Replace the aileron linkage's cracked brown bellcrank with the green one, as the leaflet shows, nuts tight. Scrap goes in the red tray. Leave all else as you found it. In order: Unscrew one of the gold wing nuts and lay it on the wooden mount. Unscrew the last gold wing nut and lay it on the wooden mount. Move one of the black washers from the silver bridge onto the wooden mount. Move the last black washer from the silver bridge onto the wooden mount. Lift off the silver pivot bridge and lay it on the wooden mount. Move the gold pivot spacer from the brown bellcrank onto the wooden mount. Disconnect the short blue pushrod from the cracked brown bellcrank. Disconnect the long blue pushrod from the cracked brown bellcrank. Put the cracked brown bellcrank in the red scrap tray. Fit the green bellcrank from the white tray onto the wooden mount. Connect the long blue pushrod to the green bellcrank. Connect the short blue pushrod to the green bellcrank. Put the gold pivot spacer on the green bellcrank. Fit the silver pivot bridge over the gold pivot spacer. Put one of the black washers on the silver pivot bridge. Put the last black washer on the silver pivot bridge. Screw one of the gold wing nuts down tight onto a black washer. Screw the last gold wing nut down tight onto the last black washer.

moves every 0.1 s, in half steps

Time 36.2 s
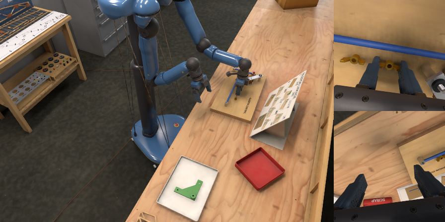C548 R547781532532594486563490577094e469773565 L609812570500600500545500589039e552755626

L500502500500498500513
hold
hold
hold
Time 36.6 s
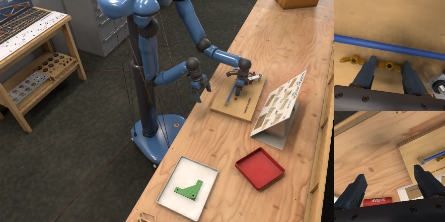C548 R547781532532594486563490577094e469773565 L609812570500600500544500590052e552755625

hold
hold
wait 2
L500478500
L500456500500502500484
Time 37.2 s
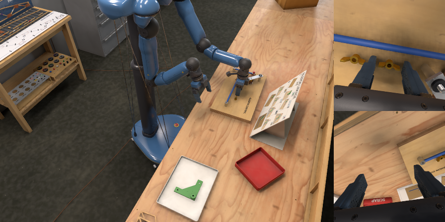C548 R547781532532594486563490577094e469773565 L609811570500600500544500590052e552755625

L505436504500506500500
L515426511500508500500
L539438528
L561460545500498500500
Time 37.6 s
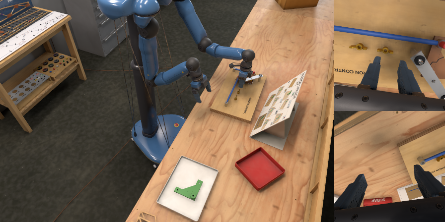C548 R547781532532594486563490577094e469773565 L612797572500600500548500588036e555753625

L573480553500494500500
L579496555
L579500555500496500500
L576500557500494500500
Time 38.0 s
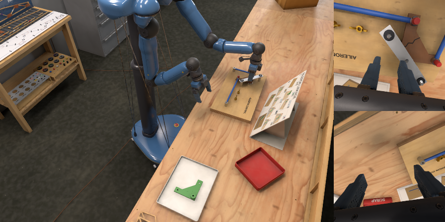C548 R547781532532594486563490577094e469773565 L631793585500600500545500590036e565748629

L577498555
L574498552
L560504543
L542510533500502500500
